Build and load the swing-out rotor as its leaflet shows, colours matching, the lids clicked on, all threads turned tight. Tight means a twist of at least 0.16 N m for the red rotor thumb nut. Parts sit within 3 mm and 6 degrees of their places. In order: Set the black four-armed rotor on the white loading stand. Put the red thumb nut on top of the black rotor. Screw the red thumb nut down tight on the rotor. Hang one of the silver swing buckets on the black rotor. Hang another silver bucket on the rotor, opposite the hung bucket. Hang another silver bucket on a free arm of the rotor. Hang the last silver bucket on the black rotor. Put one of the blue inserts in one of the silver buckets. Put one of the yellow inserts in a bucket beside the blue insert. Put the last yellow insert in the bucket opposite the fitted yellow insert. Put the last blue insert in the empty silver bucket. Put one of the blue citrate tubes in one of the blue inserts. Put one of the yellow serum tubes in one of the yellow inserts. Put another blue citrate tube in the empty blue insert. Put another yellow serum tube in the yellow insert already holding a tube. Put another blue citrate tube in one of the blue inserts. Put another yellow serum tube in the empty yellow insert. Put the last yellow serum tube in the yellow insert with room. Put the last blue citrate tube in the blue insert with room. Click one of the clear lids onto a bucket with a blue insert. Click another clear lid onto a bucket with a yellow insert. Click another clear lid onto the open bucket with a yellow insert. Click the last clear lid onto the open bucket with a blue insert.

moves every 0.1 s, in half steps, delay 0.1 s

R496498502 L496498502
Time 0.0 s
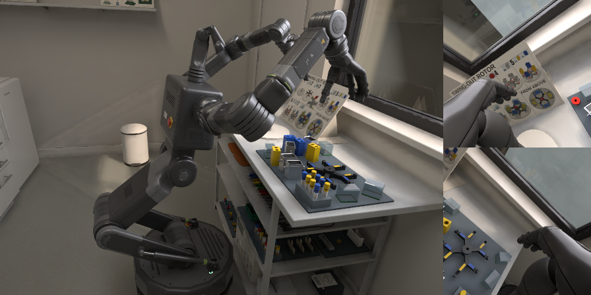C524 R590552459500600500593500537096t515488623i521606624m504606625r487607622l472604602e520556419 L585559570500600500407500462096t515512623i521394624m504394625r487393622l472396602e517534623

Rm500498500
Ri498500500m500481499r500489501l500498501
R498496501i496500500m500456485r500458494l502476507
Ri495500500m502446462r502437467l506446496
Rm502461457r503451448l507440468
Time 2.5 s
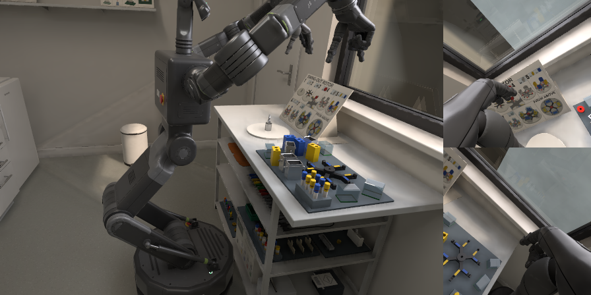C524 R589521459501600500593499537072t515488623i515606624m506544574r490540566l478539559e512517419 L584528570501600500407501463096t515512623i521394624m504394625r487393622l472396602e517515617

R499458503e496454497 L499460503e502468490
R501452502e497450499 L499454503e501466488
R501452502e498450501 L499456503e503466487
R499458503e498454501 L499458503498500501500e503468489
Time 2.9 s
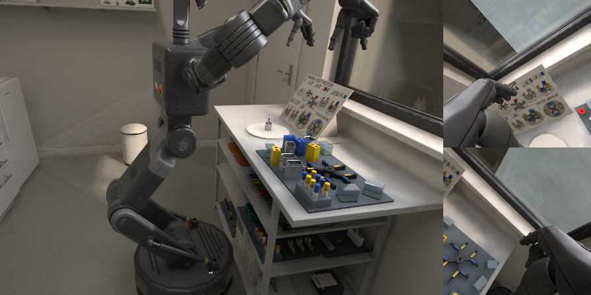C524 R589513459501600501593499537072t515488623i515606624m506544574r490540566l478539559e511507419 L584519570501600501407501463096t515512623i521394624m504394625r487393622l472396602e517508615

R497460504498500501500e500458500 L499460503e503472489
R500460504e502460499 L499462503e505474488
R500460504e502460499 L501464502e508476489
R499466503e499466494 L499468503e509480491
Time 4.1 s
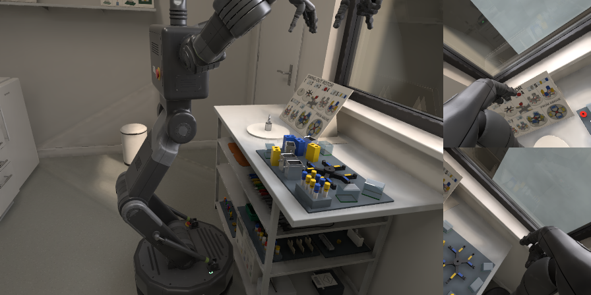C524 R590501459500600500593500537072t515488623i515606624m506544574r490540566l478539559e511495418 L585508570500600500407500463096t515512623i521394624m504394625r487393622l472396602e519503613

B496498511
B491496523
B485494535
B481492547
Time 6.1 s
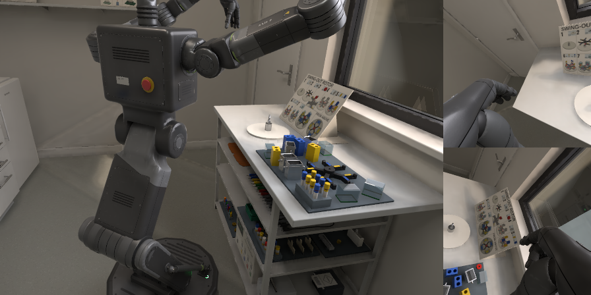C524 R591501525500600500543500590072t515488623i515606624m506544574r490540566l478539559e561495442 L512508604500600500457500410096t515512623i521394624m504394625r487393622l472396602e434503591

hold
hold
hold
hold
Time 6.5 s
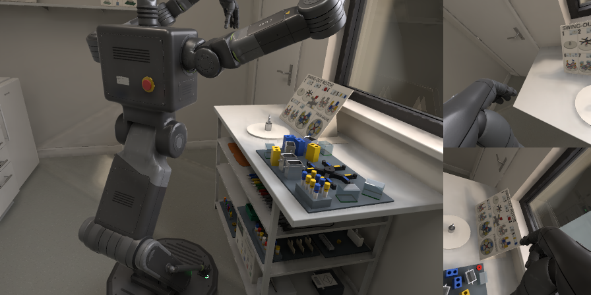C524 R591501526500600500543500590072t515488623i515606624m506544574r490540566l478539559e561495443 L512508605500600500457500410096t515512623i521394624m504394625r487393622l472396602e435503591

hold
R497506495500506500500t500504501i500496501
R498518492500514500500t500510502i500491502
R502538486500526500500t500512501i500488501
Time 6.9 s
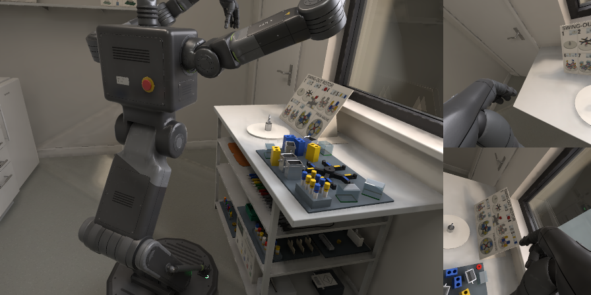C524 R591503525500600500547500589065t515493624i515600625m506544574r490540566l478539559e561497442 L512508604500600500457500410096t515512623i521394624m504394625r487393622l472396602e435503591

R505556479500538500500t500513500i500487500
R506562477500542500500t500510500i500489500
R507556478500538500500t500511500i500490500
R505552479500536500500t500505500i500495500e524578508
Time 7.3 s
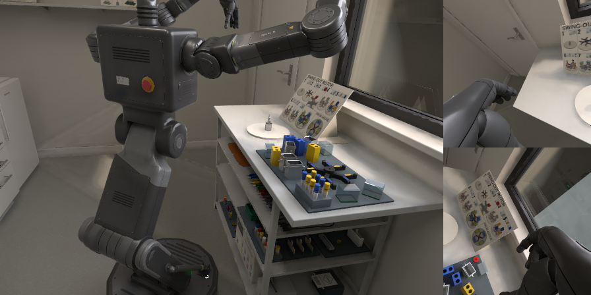C524 R593515521500600501568500573042t515508625i515585626m506544574r490540566l478539559e564509439 L512508604500600500457500410096t515512623i521394624m504394625r487393622l472396602e435503591

R503550483497536499500t500504500i500497500e519568506
R503552485497536499500t500501500i500498500e497526486
R504552482497536499500t500510499i500488499m500500498r500500498l501501499
R504552478500536500500t500501500i500499500m501500500r500501500l501500500
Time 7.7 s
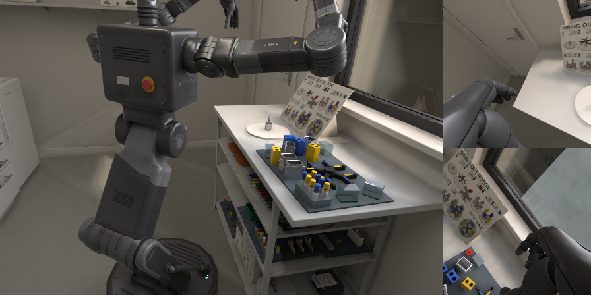C524 R595526518500600500584500554033t515513624i515578625m506544574r490540566l479539559e564516436 L512509604500600500457500410096t515512623i521394624m504394625r487393622l472396602e435503591

R504562473500542500500t500499500m500500501r500500501
R509580469500554500500m500500501r500500501l500500501
R511598465500562500500
R513606464500568500500
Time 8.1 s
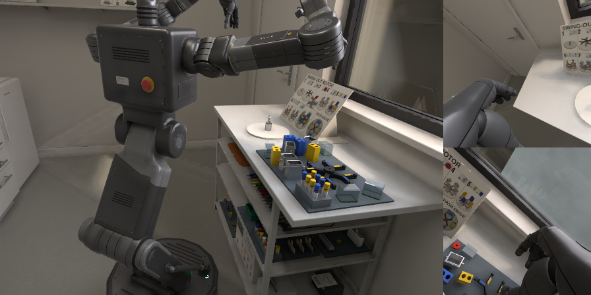C524 R597542511500600500598500522035t515512625i515581625m506544574r490540566l479539560e559511430 L512508604500600500457500410096t515512623i521394624m504394625r487393622l472396602e435503591

R513606464500568500500
R512606462500570500500
R512608462500570500500
R512606462499570498500
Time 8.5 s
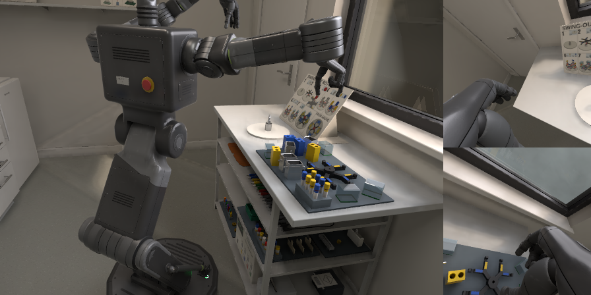C524 R600564504500600500597500474035t515512625i515581625m506544574r490540566l479539560e561511432 L512508604500600500457500410096t515512623i521394624m504394625r487393622l472396602e435503591

R513606464499570498500
R512608462500570500500
R513606464500568500500
R512606462500568500500
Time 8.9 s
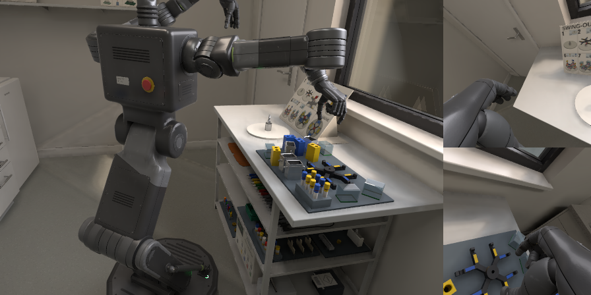C524 R603586496500600500574500433035t515512625i515581625m506544574r490540566l479539560e566518439 L512508604500600500457500410096t515512623i521394624m504394625r487393622l472396602e435503591

R512606462500568500500
R511604465500566500500
R510600470499558498500
R506590477499544498500
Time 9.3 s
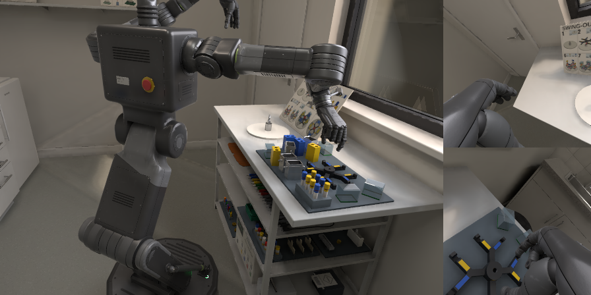C524 R606610489500600500533500406035t515512625i515581625m506544574r490540566l479539560e570529446 L512508604500600500457500410096t515512623i521394624m504394625r487393622l472396602e435503591

R503572483499530498500
R500548491500516500500
R498526496
R499510498
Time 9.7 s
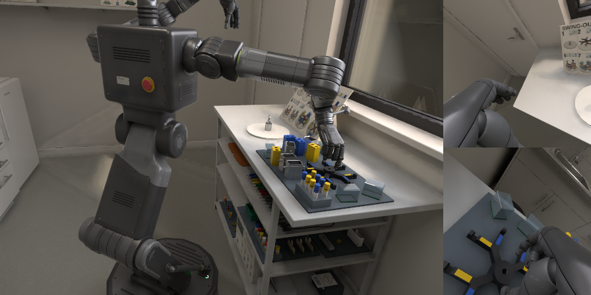C524 R606619487500600500523500403035t515512625i515581625m506544574r490540566l479539560e571536449 L512508604500600500457500410096t515512623i521394624m504394625r487393622l472396602e434503591

hold
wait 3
R497496499
R496494500
R496492500
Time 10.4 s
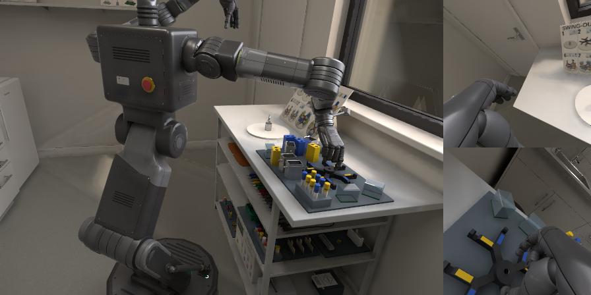C524 R606620487500600500524500403035t515512625i515581625m506544574r490540566l479539560e571536449 L512508604500600500457500410096t515512623i521394624m504394625r487393622l472396602e434503591

hold
hold
hold
R498502501
R498506501
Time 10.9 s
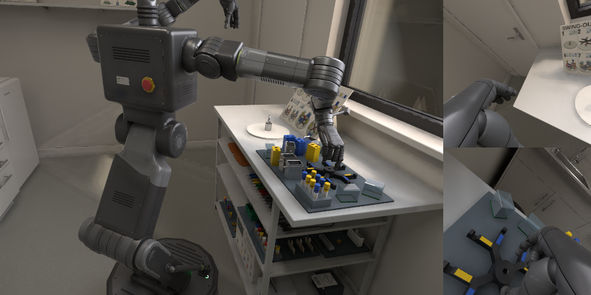C524 R606619487500600500524500403035t515512625i515581625m506544574r490540566l479539560e571536449 L512508604500600500457500410096t515512623i521394624m504394625r487393622l472396602e435503591

R498512501
R500518500t500504500i500497500
R500522500t500506500i500495500
R499520498t500506500
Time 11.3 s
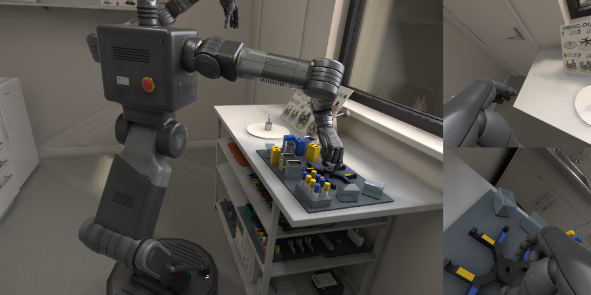C524 R607622487500600500524500403032t515514625i515579625m506544574r490540566l479539560e571538450 L512508604500600500457500410096t515512623i521394624m504394625r487393622l472396602e435503591

R497516499t500504500i500495500
R497510499t500504500i500495500
Rt500504500i500495500
Rt500504500i500495500
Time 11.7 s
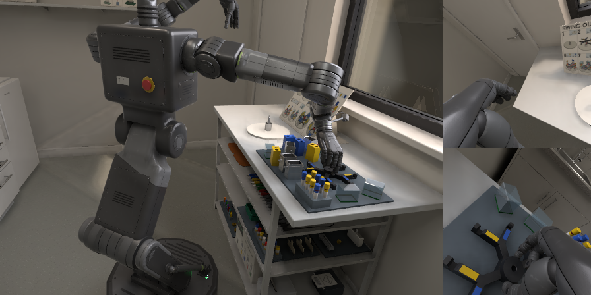C524 R607626487500600500524500403023t515520625i516573626m506544574r490540566l479539560e571539451 L512508604500600500457500410096t515512623i521394624m504394625r487393622l472396602e435503591

Rt500504500i500495500
Rt500504499i500496499
Rt500513497i501487497m500500498r500500498l500500498
R498490501t502523494i503478493m500500497r500500497
R498476501t502525493i503475492m500500497r500500497l501500497
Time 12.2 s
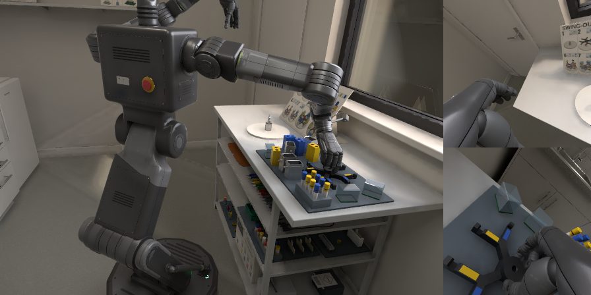C524 R607625487500600500524500403018t515523624i516569625m506544572r490540564l479539558e571539451 L512508604500600500457500410096t515512623i521394624m504394625r487393622l472396602e434503591

R498450501t502526492i503474491m500500497r500500497
R497420499m500500497r500500497l501501497
R496394502t502526492m500500497r500500497
R499380503m500500497r500500497l500500498
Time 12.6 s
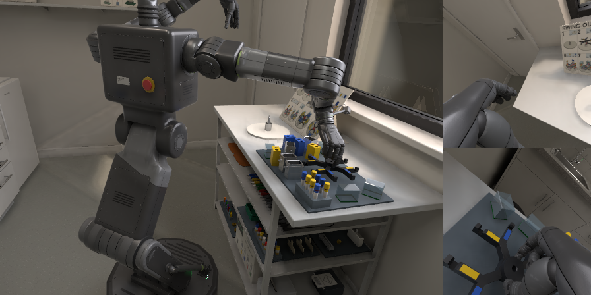C524 R607613487500600500524500403018t515523624i514569625m506544568r490540561l479540555e571533448 L512508604500600500457500410096t515512623i521394624m504394625r487393622l472396602e434503591

R505374518500494500500m500500497r500500497l500500498
R512376541500488500500
R514400549500486500500m500500497r499501498l500501498
R507442537
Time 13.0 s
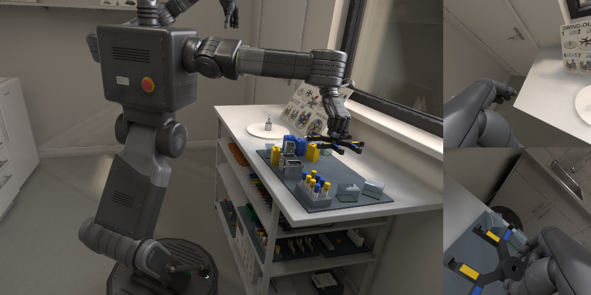C524 R609589494500600500530500405018t515523624i514569625m507544565r490540558l479540553e571530447 L512508604500600500457500410096t515512623i521394624m504394625r487393622l472396602e434503591

R504474521500494500500
R501486515t501526492m500501499r500501499l500501499e504502512 Le504498495
R501486515500496500500e505496511
R501482515500496500500e505490513 Le503498496
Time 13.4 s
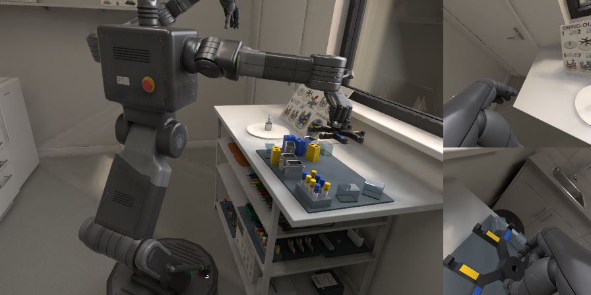C524 R610586498499600500533500405018t515523624i514569625m507544563r490541557l478542551e572531450 L512508604500600500457500410096t515512623i521394624m504394625r487393622l472396602e434503591

R500482513499496498500r500502499e505490511
R499484516501496497500e503490510 Le503500496
R501482515502496499500e505490509
R501482515502496499500e503490510 Le503498496
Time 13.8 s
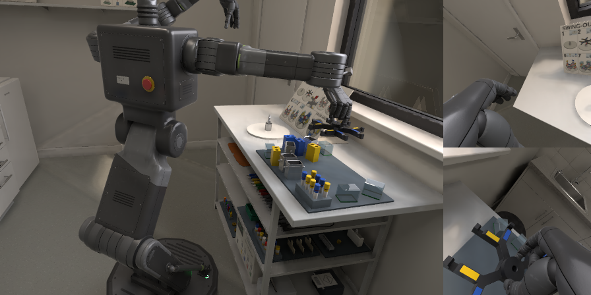C524 R611584501500600500535500406019t515523624i514569625m507545563r490543556l478542551e573530452 L512508604500600500457500410096t515512623i521394624m504394625r487393622l472396602e434502591

R502482513500496500500e505492511
R500482513500494500500e505494511
R500484513e503492510 Le503498496
R500484513500496500500
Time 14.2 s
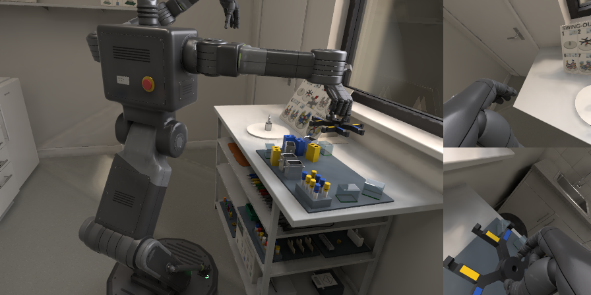C524 R611582503500600500538500408019t515523624i514569625m507545563r490543556l478542551e573528455 L512508604500600500457500410096t515512623i521394624m504394625r487393622l472396602e434502591

R501482515502496499500
R500482513500496500500
R500484513500496500500
R502484521499494498500e502490517
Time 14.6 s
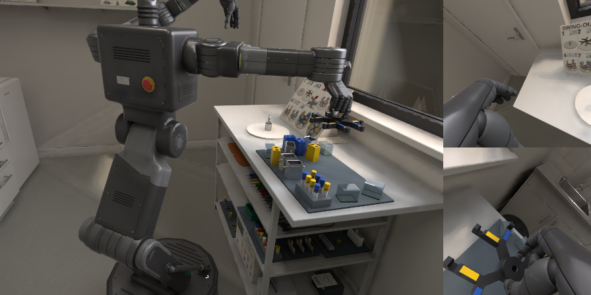C524 R612580506499600500541500409019t515523624i514569625m507545563r490543556l478542551e574527457 L512508604500600500457500410096t515512623i521394624m504394625r487393622l472396602e434502591

R507476562501482497500e508480547
R510470607502468499500e513472583
R506476634500460500500
R497488634500458500500
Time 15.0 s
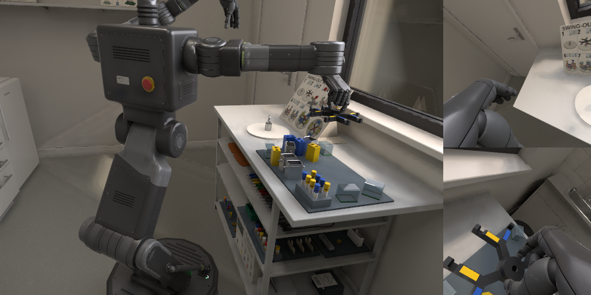C524 R614576524500600500557500418019t515523624i514569625m507545563r490543556l478542551e576523471 L512509604500600500457500410096t515512623i521394624m504394625r487393622l472396602e434502591

R487494628500458500500
R480496623502458499500
R469494619502460499500e491490583
R458494616501460497500e486486579
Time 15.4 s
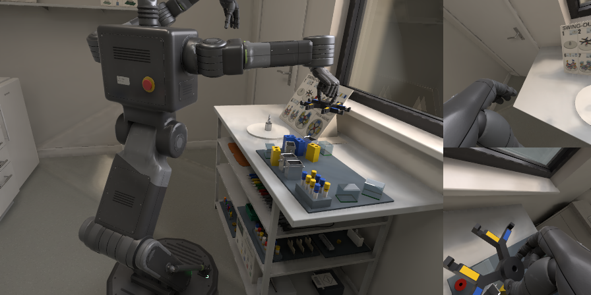C524 R610576553499600500580500440019t515523624i514569625m507545563r490543556l478542551e575521489 L512508604500600500457500410096t515512623i521394624m504394625r487393622l472396602e434502591

R448492614501458497500
R438494612500458500500
R429502608500458500500
R419514604502460499500
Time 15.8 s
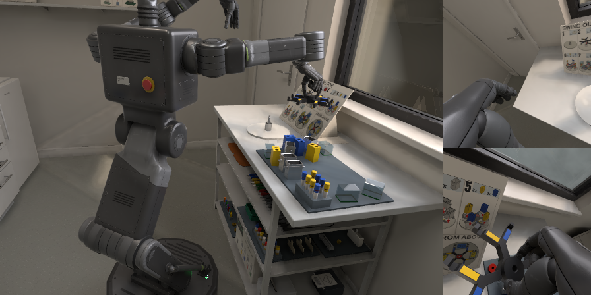C524 R600576573500600499592500462019t515523624i514569625m507545563r490543556l478542551e572520504 L512508604500600500457500410096t515512623i521394624m504394625r487393622l472396602e434502591

R409532598502460499500e474510567
R401548593500460500500e470518569
R396566587500460500500
R398574577501464502500
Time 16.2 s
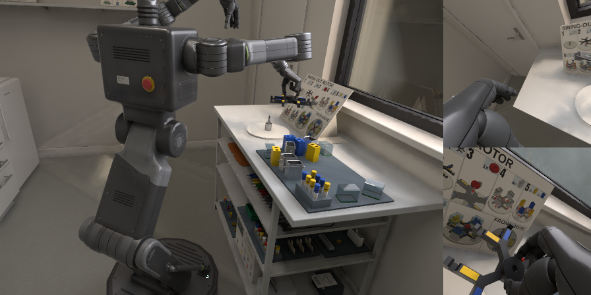C524 R581586592500600499599499489019t515523624i514569625m507545563r490543556l478542551e566523518 L512508604500600500457500410096t515512623i521394624m504394625r487393622l472396602e434502591

R410572562503472501500
R431558544502480499500
R458540524502488499500
R479524508500494500500
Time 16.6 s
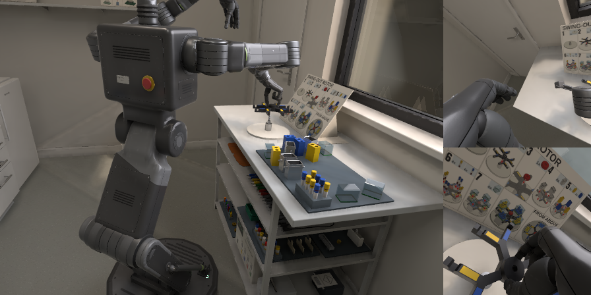C524 R567600602500600499600500505019t515523624i514569625m507545563r490543556l478542551e560531527 L512508604500600500457500410096t515512623i521394624m504394625r487393622l472396602e434502591

hold
hold
R497494499
hold
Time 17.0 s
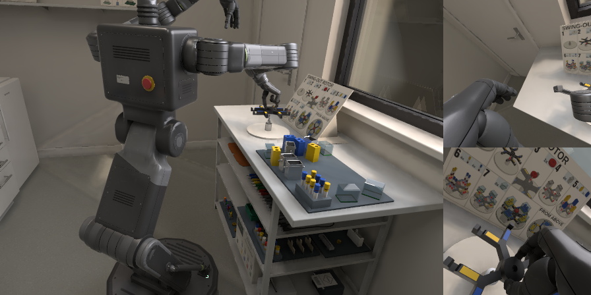C524 R566601602500600499600500506019t515523624i514569625m507545563r490543556l478542551e560532527 L512508604500600500457500410096t515512623i521394624m504394625r487393622l472396602e434502591

hold
R497494499
R497494499502500499500
R497498499504500500500
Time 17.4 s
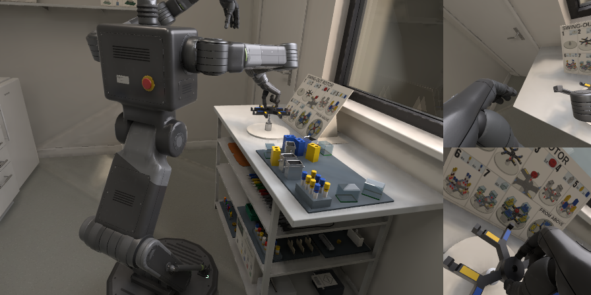C524 R566601603500600500600500506019t515523624i514569625m507545563r490543556l478542551e560532527 L512508604500600500457500410096t515512623i521394624m504394625r487393622l472396602e434502591

R497504499507500501500
R497514499
R497522499
R497532499
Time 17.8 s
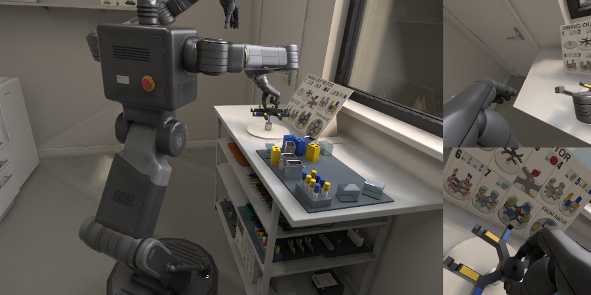C524 R566605603500600503600500506019t515523624i514569625m507545563r490543556l478542551e560534526 L512508604500600500457500410096t515512623i521394624m504394625r487393622l472396602e434502591

R497538499e493516508
R497536499
R497526499
R496516497
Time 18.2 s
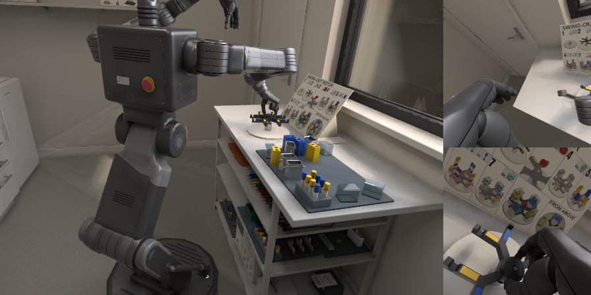C524 R566613603500600503600500506019t514523624i514569625m507545563r490543556l478542551e559537528 L512508604500600500457500410096t515512623i521394624m504394625r487393622l472396602e434502591

R496510497
hold
hold
R497494499
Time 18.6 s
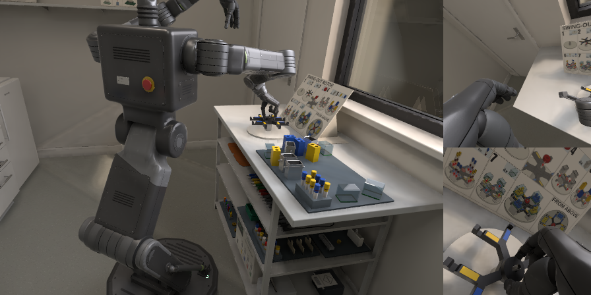C524 R566615603500600503600500506019t514523624i514569625m507545563r490543556l478542551e559538528 L512508604500600500457500410096t515512623i521394624m504394625r487393622l472396602e434502591

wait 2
R497498499t501513497i503487497
R497500499t500501500i500499500
R497500499t500499500i500501500
Rt500499500i499501500
R496486497t500498500i500501500
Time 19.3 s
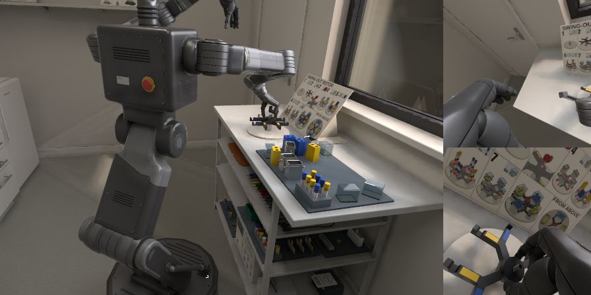C524 R566615603500600503600500506022t514521625i514571626m507545563r490543556l478542551e558539528 L512508604500600500457500410096t515512623i521394624m504394625r487393622l472396602e434502591

R496472497t500501500i500499500
R500458496t500496500i500504500m500500502r500499501l500499501
R504454491497502499500t501497500i501504500m500499506r500499502l500500503
R518466477495506498500m500500506r500498506l500499503
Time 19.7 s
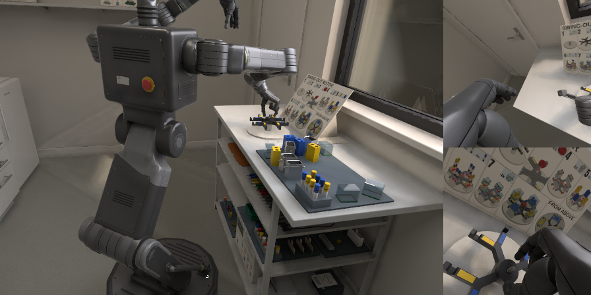C524 R567609602500600502600500505026t514519625i514575626m507544566r490542557l478541552e560536526 L512508604500600500457500410096t515512623i521394624m504394625r487393622l472396602e434502591

R535484462493510499500m500500506r500499504l501498506e515486481
R560496438489516501500m500500505r500497504e524490468
R578498420485522501500m500499504r500498503l500500503e528492454
R591496406483526502500r500499503l500500502e530494449
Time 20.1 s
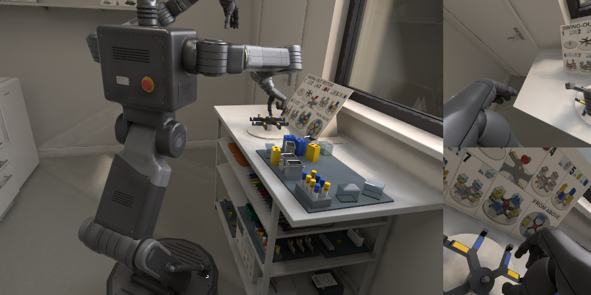C524 R580607589499600494600500493027t515518625i515576626m507543573r490539563l478540558e564533520 L512508604500600500457500410096t515512623i521394624m504394625r487393622l472396602e434502591

R598498401483526502500e529496447
R598500398483528502500m500500501e526502453
R597506399481528503500r500501501e519504459
R592520404481526503500r500501501e512514471
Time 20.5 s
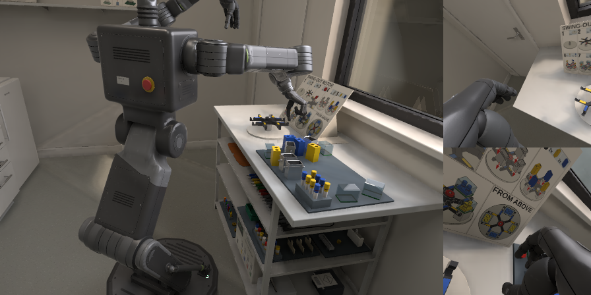C524 R598608571496599484597501476027t515518625i515576626m507543574r490539565l478539559e570533510 L512508604500600500457500410096t515512623i521394624m504394625r487393622l472396602e434502591

R589540410484524504500r500501501e506524481
R571560428488520504500e498534496
R553566446490514503500
R527556468494508501500
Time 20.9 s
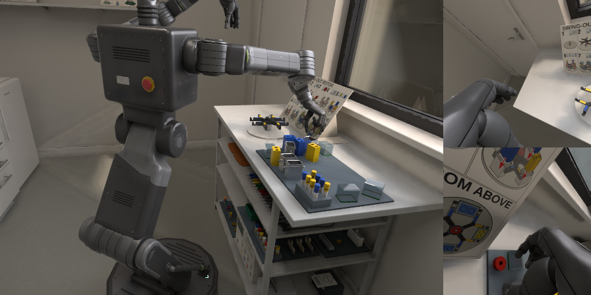C524 R613618555490596476593501462027t515518625i515576626m507543574r490540566l479539559e570539508 L512508604500600500457500410096t515512623i521394624m504394625r487393622l472396602e434502591

R511534486
R500514496
hold
hold
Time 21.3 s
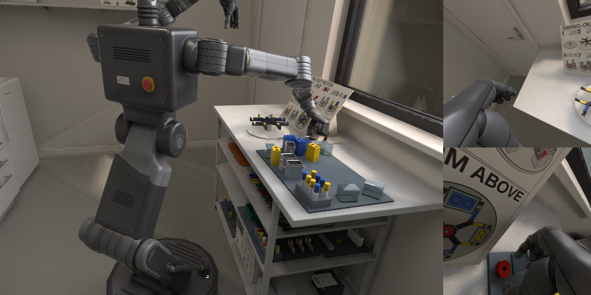C524 R615624554489596475592500461027t515518625i515576626m507543574r490540566l479539559e569542509 L512508604500600500457500410096t515512623i521394624m504394625r487393622l472396602e434502591

hold
R497500499
R497504499
R497510499
R497514499t500503500i500497500
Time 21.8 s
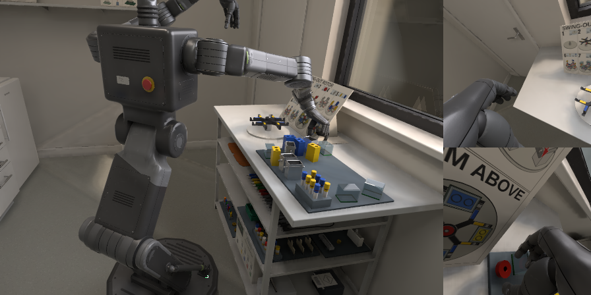C524 R615625554489596475592500461027t515518625i515576626m507543574r490540566l479539559e569543509 L512508604500600500457500410096t515512623i521394624m504394625r487393622l472396602e434502591

R497516499t500505500i500494500
R498516501t500505500
R497512499t500505500i500494500
R496506500t500505500i500494500
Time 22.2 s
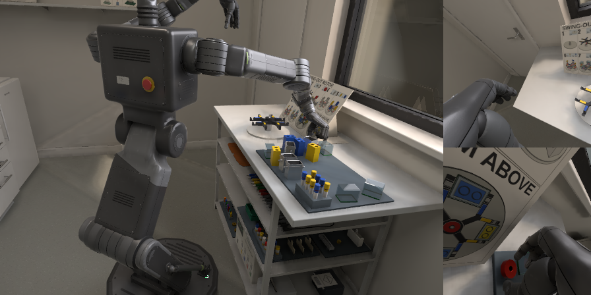C524 R615628554489596475592500461019t515523625i515570626m507543574r490540566l479539559e568545511 L512508604500600500457500410096t515512623i521394624m504394625r487393622l472396602e434502591

R497500499t500505500i500494500
Rt500505500i500494500
Rt500502499i500497499
Rt501507498i501493498m500500498r500500499l500500499
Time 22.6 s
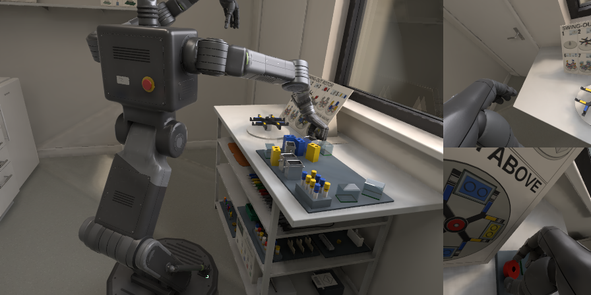C524 R615629554489596475592500461014t515526625i515566626m507543574r490540566l479539559e567545511 L512508604500600500457500410096t515512623i521394624m504394625r487393622l472396602e434502591

Rt501511497i502489497m500500497r500500497l501500497
Rt501512497i502489497m500500497
Rt501513497i502488496m500500497r500500497l501501497
R496496497t501512497m500500497r500500497
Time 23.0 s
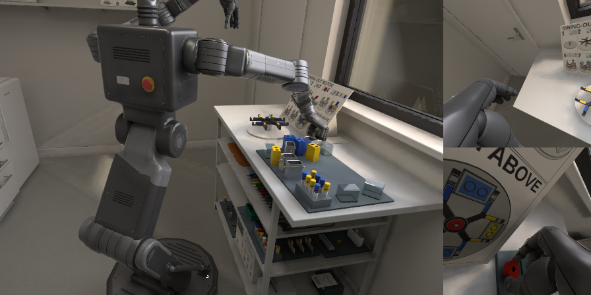C524 R615629554489596475592500461012t515527624i516565626m507543571r490540563l479539557e567545511 L512508604500600500457500410096t515512623i521394624m504394625r487393622l472396602e434502591

Ri501488497m500500497l500500498
Ri501489497m500500497r500500497l500500498
hold
Rm500500497r500501497l500501498
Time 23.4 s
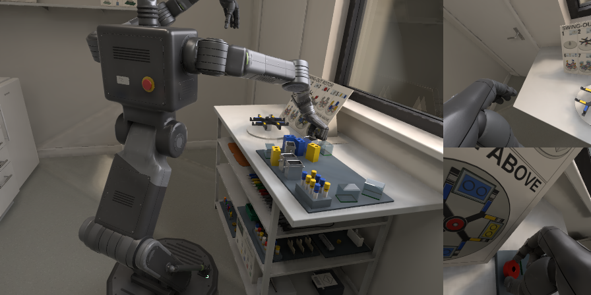C524 R615629553489596475592500461012t515527624i515565625m507544567r491540559l479540554e568545511 L512508604500600500457500410096t515512623i521394624m504394625r487393622l472396602e434502591

hold
R497492499m500500497l500501498
R497482499m500501498r499501499
R494464501500498500500
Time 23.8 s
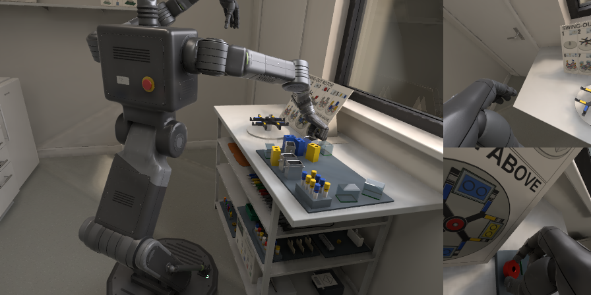C524 R615629554489596475592500461012t515527624i515565625m507544564r491541557l479541552e568545510 L512508604500600500457500410096t515512623i521394624m504394625r487393622l472396602e434502591

R487444509500492500500
R473428523500480500500m500501499r500501499
R458418537500466500500e514448484
R442416554500454500500
